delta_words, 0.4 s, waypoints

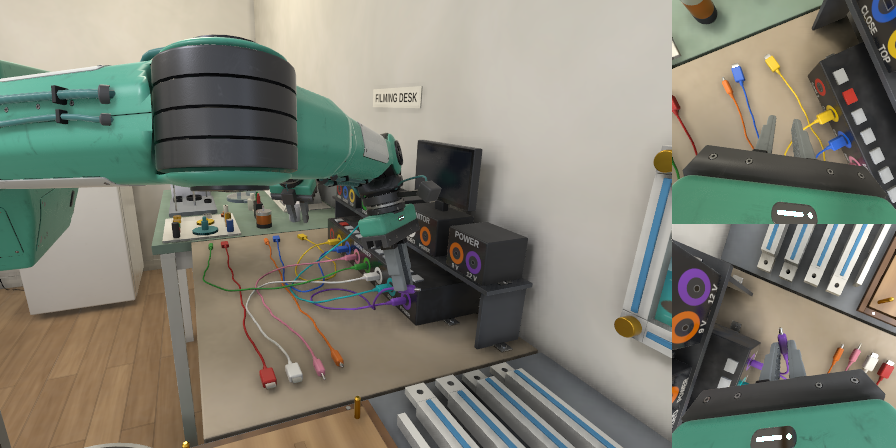R 113 284 601, 24 95 -17, -60 1 -80, 12. L -96 292 1014, 11 91 41, 97 -1 -25, 24. Camera 400, 0 29 96, 100 -1 0

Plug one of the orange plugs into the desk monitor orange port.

R right 22 up 19 near 7 ccw 25 close 12 L left 88 down 38 away 66 ccw 25
